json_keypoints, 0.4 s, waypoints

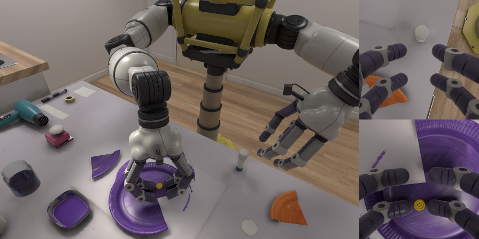R 886 185 11, 23 21 -95, 67 -75 0, 27, tips 29 -27 211, 29 26 211, -29 26 211, -29 -26 211. L 645 443 138, 7 -40 -91, -98 -17 0, 41, tips 29 33 235, 29 -34 235, -29 -34 235, -29 34 235. Camera 1199 421 610, -69 -38 -61, -50 86 2
{"right": {"points": [857.8, 160.0, 125.2, 870.1, 202.5, 11.2, 901.5, 167.3, 11.2], "thumb": [29.5, -26.7, 210.9], "index": [29.5, 26.0, 211.1], "middle": [-29.5, 26.2, 210.6], "ring": [-29.5, -26.2, 210.6]}, "left": {"points": [636.5, 491.2, 247.7, 614.7, 437.4, 138.3, 675.1, 448.1, 138.2], "thumb": [29.3, 33.4, 234.9], "index": [29.5, -33.6, 234.6], "middle": [-29.5, -33.7, 234.7], "ring": [-29.5, 34.1, 234.8]}}

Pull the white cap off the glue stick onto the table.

{"right": {"points": [853.7, 160.5, 159.7, 859.3, 209.5, 45.8, 902.9, 162.8, 45.8], "thumb": [29.5, -35.7, 211.0], "index": [29.5, 36.0, 211.1], "middle": [-29.5, 36.2, 210.6], "ring": [-29.5, -36.2, 210.6]}, "left": {"points": [636.5, 491.2, 247.7, 614.4, 437.4, 138.3, 675.3, 448.2, 138.2], "thumb": [29.3, 34.0, 234.7], "index": [29.5, -34.3, 234.4], "middle": [-29.5, -33.6, 234.8], "ring": [-29.5, 34.0, 234.9]}}
